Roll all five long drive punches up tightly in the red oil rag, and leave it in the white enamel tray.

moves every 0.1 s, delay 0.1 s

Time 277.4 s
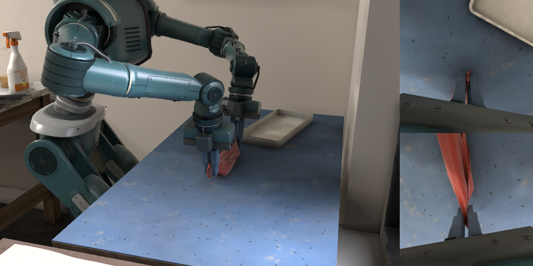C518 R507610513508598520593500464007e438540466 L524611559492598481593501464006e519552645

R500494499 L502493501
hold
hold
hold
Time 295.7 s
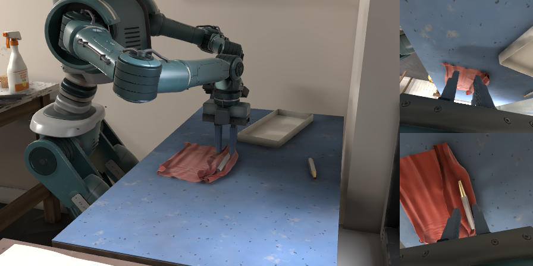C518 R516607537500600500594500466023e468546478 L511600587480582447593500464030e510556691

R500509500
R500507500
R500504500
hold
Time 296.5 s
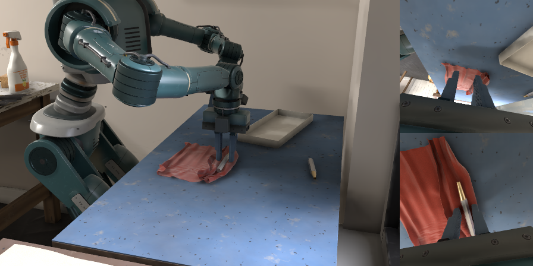C518 R516611536500600500595500468018e468548478 L511600587480582447593500464030e510556691

R500501500500500500487
hold
hold
hold
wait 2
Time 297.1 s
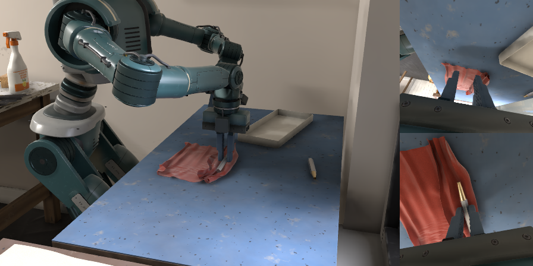C518 R516611537501600500595500468012e468548478 L511600587480582447593500464030e510556691

hold
R500495500
R500489500
R500485500
R500485500
R501490500
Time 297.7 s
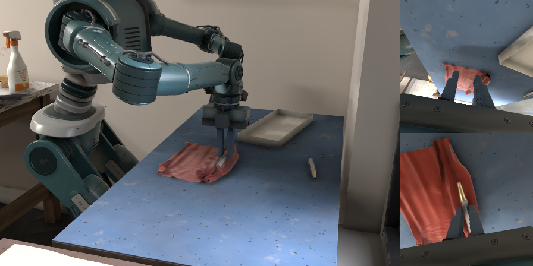C518 R516608536500600500595500468012e468547478 L511600587480582447593500464030e510556691

hold
hold
hold
R489501505
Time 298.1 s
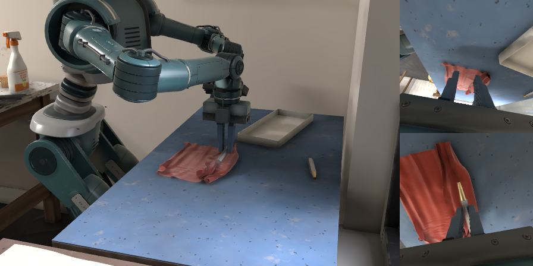C518 R516605536500600500595500468012e468546478 L511600587480582447593500464030e510556691

R478503509500501500500
R471504511 L500500500
R470505511500502501500
R477508509
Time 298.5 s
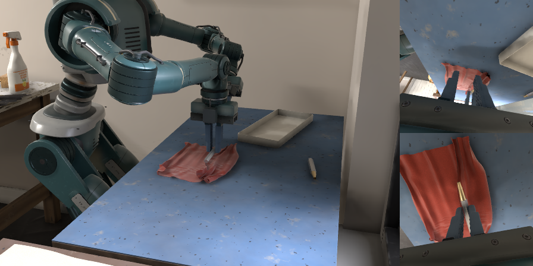C518 R507607540501600500594499467012e466547477 L512600587480582447593500464030e510556691

R487512505e498502499
R495515503
R498515501
R499511500
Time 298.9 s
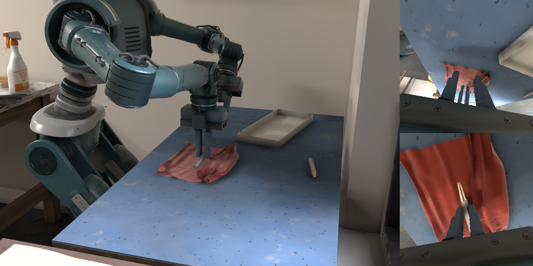C518 R502612542500600500594500466012e465548477 L512600587480582447593500464030e510556691

R500506500
hold
hold
hold
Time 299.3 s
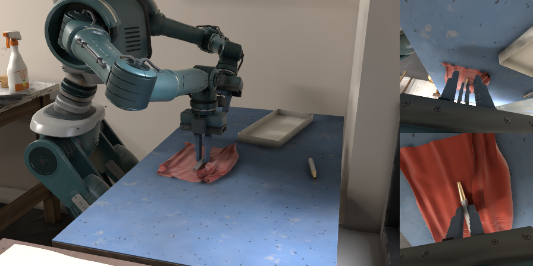C518 R502614542500600500594500466012e465550477 L512600587480582447593500464030e510556691

R500500500501500499510
R500500500501500500508
R500499500
R501497500
R500486500
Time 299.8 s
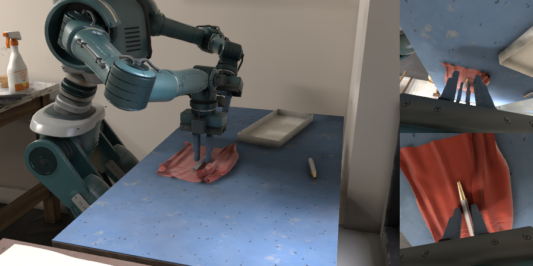C518 R502614542500600500594501466020e464550477 L512600587480582447593500464030e510556691

R500477497502500499508 L500500498
R499478486510500496500 L502502487
R497486473518501493500 L504504475
R495492462525501491500 L505505468e512503470
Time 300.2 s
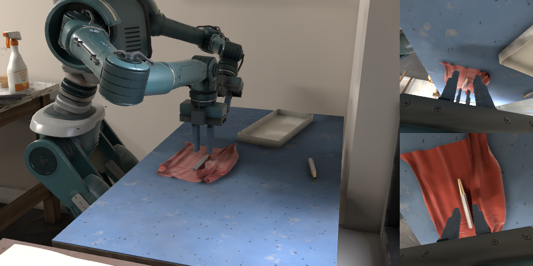C518 R502607540502600506594500466028e459546473 L512601585480582447593500464030e511557689

R495495458529500489500 L505505467e511502468
R496495458528501489500 L505505466e509504468
R498496463523501490500 L505505466e507505468
R500498478514500493500 L505505469e506503470
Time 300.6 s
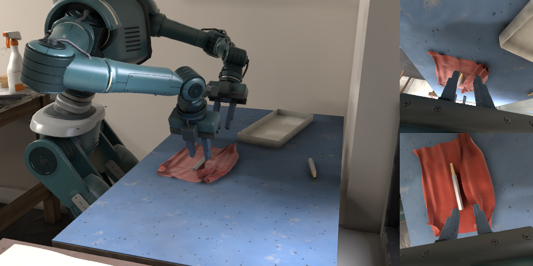C518 R500604523515589543594501465028e426538465 L514603572480582447593500464030e515558676

R500499492 L504503474e504501474
L502502484e502501485
Le500501495
hold
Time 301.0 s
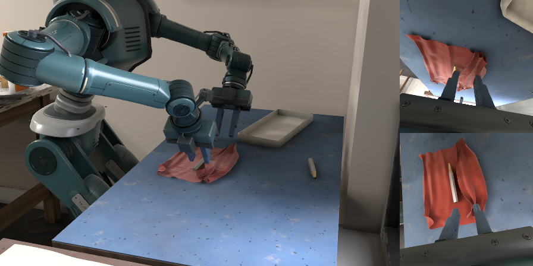C518 R500603518521582554594500465028e420535466 L516604561480582447593500464030e517559665

hold
hold
L500500500500500501500
R503505501497500502503 L502505501504500499503
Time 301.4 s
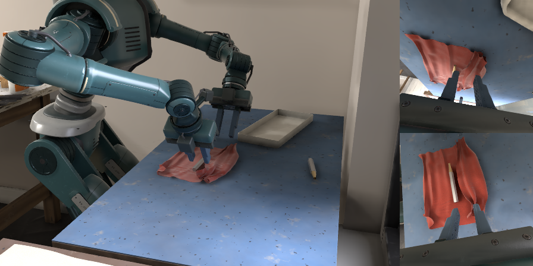C518 R500603518521582554594500465028e420535465 L516604561480582447593500464030e517559665

R508512503490500504500 L506514501511500496500
R510517503487500505500 L507519500513500495500
R508516503490500503500 L505517500509500496500
R504514501494500502500 L502515501505500498500
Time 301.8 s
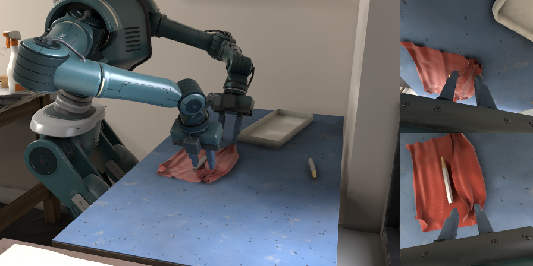C518 R503608519516589543594500465031e426538465 L518610561484590458593500464033e518558660

R501513500 L500513501
R502510499 L501510500
R505505498 L506505498
R508501497500500500469 L509501496500500500467
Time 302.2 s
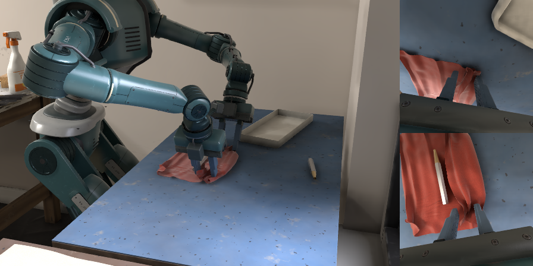C518 R504613519515591540594500465031e430541466 L519615561485591461593500464033e518559658

R510500496 L510500496
R508500497 L508500497
hold
hold
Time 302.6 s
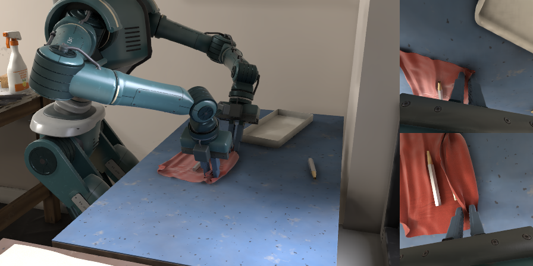C518 R507613518515590540594500465008e433542466 L522615560485591461593500464007e518559656

hold
L500500500
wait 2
R500495500 L501495500
R500490499 L501489499
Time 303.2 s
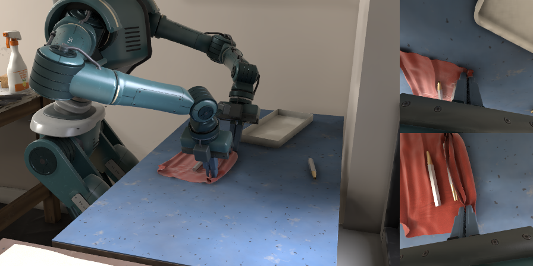C518 R507613518515590540594500465002e433542466 L522615560485591461593500464003e518559656

R501487499 L502486499
R501487500 L501486499e503491500
R501487500 L502486499e503490501
R500489500 L502487500
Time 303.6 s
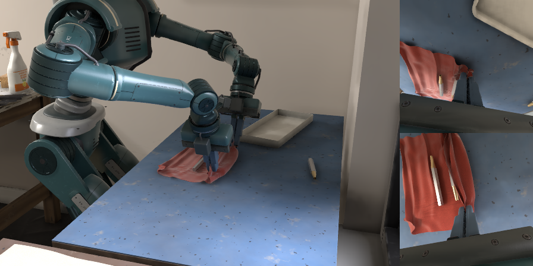C518 R507608517515591540594500465002e432541466 L523610559485591461593500464003e519556656

R500493500 L501492500
hold
L500500500
hold
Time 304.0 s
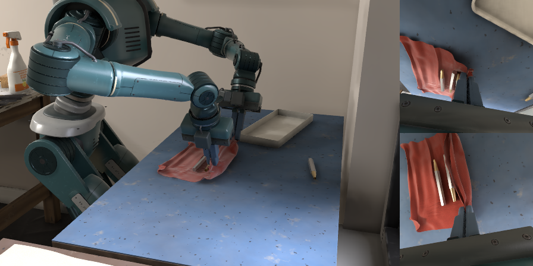C518 R507605517515591540594500465002e432540466 L523606559485591461593500464003e519554656

hold
hold
hold
R505502498 L505502499
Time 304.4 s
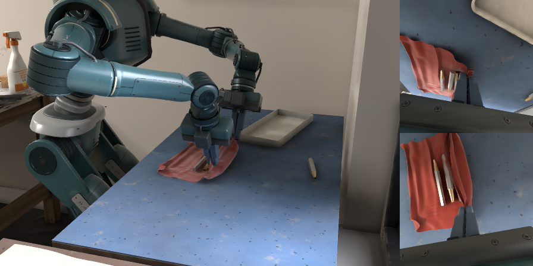C518 R507605517515590540594500465002e432540466 L523606559485591461593500464003e519554655

R511504496 L509504497
R513506495 L511506496
R513506495 L510507496
R511507495 L509507496
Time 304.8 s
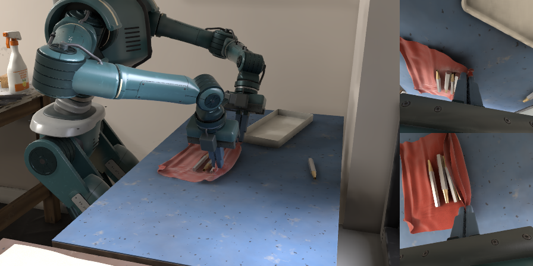C518 R511607516515590540594500465002e435541466 L526608558484591461593501464003e519555654

R510507496 L508507497
R508508497 L506508498
R507509497 L505509498
R506510497 L505509498
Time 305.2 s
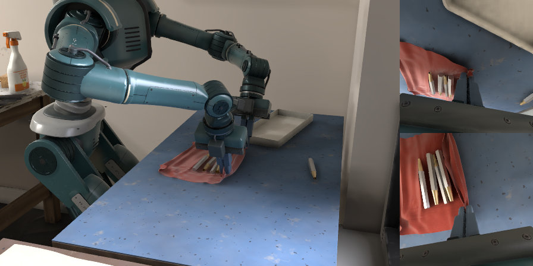C518 R515610515515590540594500465002e438543467 L529611557484591461593501464003e519556652

R506509497 L505508499
R504505499 L503505500
L501502500
hold
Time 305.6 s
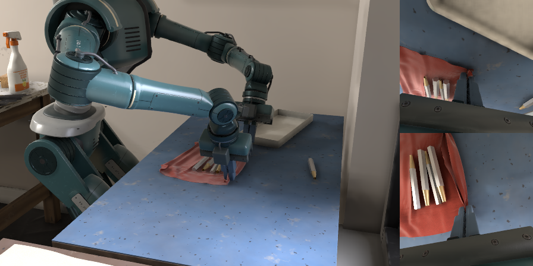C518 R518613514515590540594500465002e440545467 L531614556484591461593501464003e518558650

hold
R502500500500500500512 L501500499500500500512
R503500500500500500524 L502500497500500500524
R505500500 L504500497
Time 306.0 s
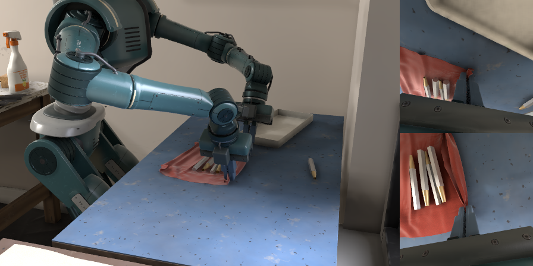C518 R518613514515590540594500465003e441545467 L531614556485591461593501464008e518558650

R507501498 L506501497
R510501496 L509501496
R513500495e510499502 L513501495
R514500494 L515500494
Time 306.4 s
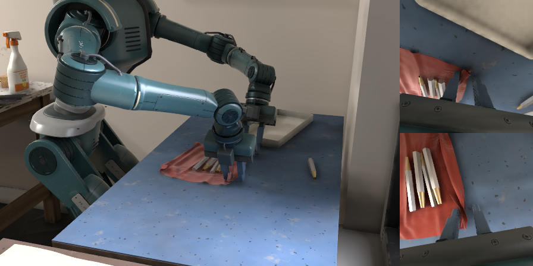C518 R521613513515590540594500465026e443546468 L534614555484591461593501464027e518558648

R515500494 L515500494
R514501494 L515500495500500499500
R515500494 L515500494
R514499494 L515499494
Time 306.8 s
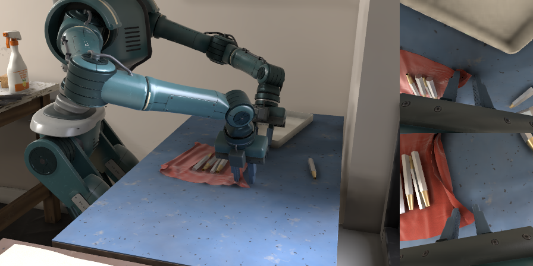C518 R527613511515590540594500465026e448546469 L540614552484591461593501464027e517558642

R513497495 L513497495
R509489497 L509489497
R506481499 L506481498
R503477499 L503477499
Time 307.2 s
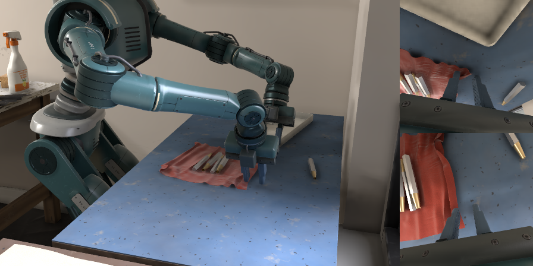C518 R532611509515590540594500465026e452547470 L545612550485591461593500464027e517556638

R501480499 L501479499e504487502
R501488499 L500488500
R500495500 L500495500
hold
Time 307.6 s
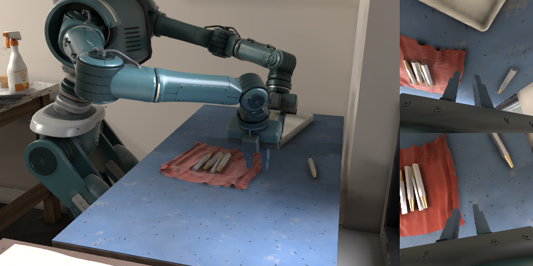C518 R533604508515590540594500465026e451544470 L546604550485591461593500464027e518551638

hold
L490492516497502501500
L479484533494503503508
L469484547492503503500
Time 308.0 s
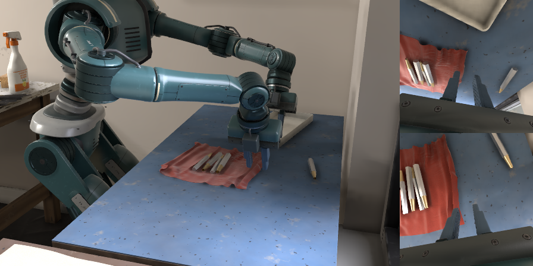C518 R533603508515590540594500465026e451544470 L544603552484590460593500463027e519552642

R503500502499500500510 L461490551493503503500e496508573
R514501507495498501500 L456498555494502503500e489508573
R526501515491496502500 L456503553495501503500e483508567
R535502521489495502500 L462505544496501503500
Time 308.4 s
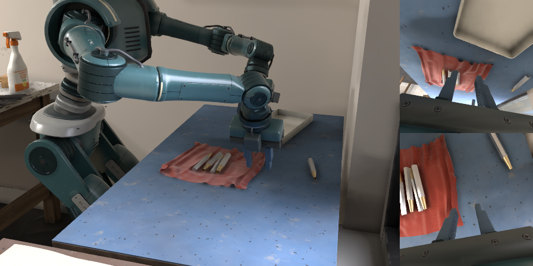C518 R535603509514592538594499466036e454544471 L529599573480585452592499460035e518555672

R540502523488494502500 L470504534497501502500
R542501523487493503500 L483502519
R541501523486493503500 L494501507
R541501523487493503500
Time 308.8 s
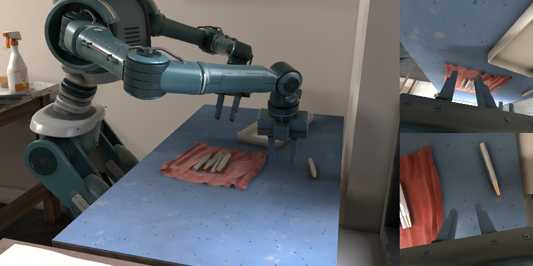C518 R551604519508597523597498475036e475545483 L517600587477582448591500460035e511557689

R541501523487493503500
R537501521489494503500 L500500500
R530501517490495503500
R517500509494497501500
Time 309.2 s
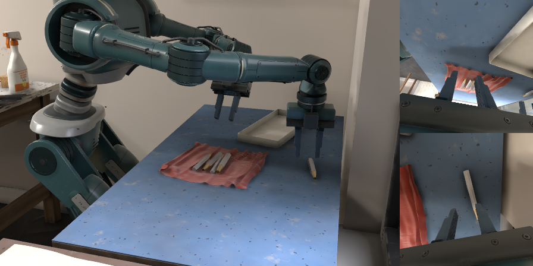C518 R567605529501600505599499485036e494543505 L517600587477582448591500459035e511557689

R506500503
R500501499500500500500
R500501500
hold
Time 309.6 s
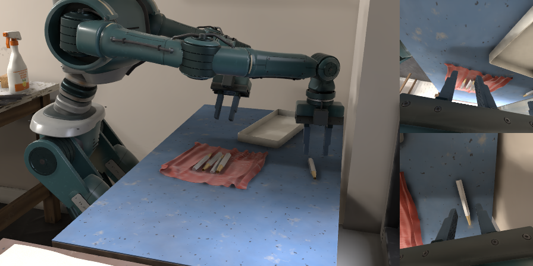C518 R572605531500600500599500487036e499543514 L517600587477582448591500459035e511557689

R500500500
hold
hold
hold
